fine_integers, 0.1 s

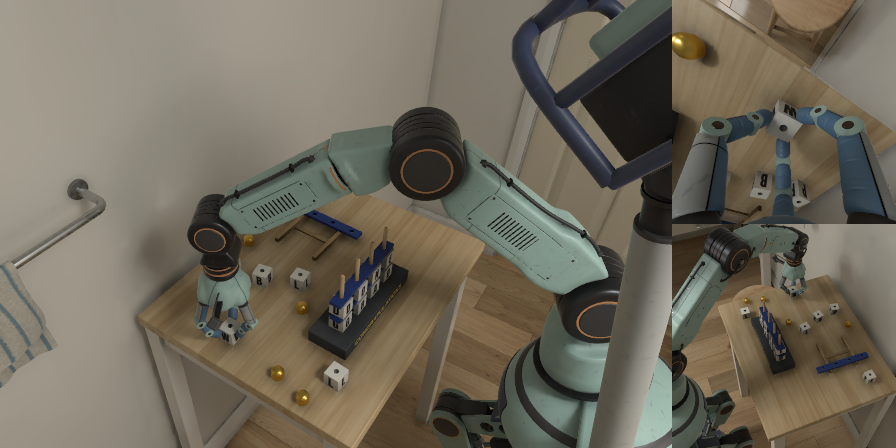R 539 197 40, 0 0 -100, 99 -10 0, 33, tips 0 -24 146, 22 11 146, -22 12 146. Base. Camera 101 727 880, 30 -69 -66, -91 -42 3
53901,19694,4025,23328,21028,47,3342,0,-2372,14598,2236,1148,14621,-2249,1153,14628,0,0,0

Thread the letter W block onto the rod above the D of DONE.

53662,19603,7161,23327,21029,48,1853,0,-2238,14560,1867,1020,14479,-1879,1024,14487,-3,-2,0
